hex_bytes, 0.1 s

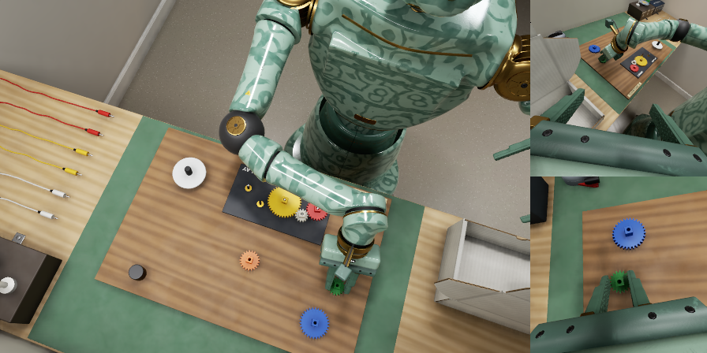R 166 900 102, -11 85 -51, -98 0 22, 30. L 454 687 251, -76 63 -15, -22 -4 97, 110. Base. Camera 1739, 1 93 36, 100 -1 0

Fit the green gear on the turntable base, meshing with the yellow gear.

800800800800800800BA8800800800800800800000800800800
